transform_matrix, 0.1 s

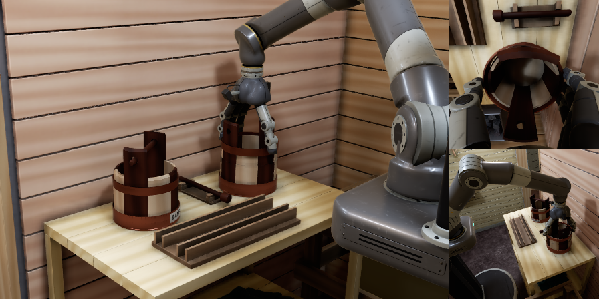R 663 -202 143, 0 0 -100, 99 -13 0, 152, tips 0 -92 175, 30 81 179, 0 87 178, -30 81 179. Base. Camera -373 1008 630, 65 -69 -31, -73 -69 2
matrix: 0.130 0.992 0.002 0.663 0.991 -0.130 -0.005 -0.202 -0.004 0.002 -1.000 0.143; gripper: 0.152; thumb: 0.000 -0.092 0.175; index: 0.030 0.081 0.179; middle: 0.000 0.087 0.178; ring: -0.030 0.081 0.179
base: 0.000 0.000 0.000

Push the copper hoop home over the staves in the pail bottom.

matrix: 0.131 0.991 0.001 0.663 0.991 -0.131 -0.004 -0.202 -0.004 0.002 -1.000 0.137; gripper: 0.140; thumb: 0.000 -0.060 0.184; index: 0.030 0.065 0.183; middle: 0.000 0.062 0.184; ring: -0.030 0.064 0.183
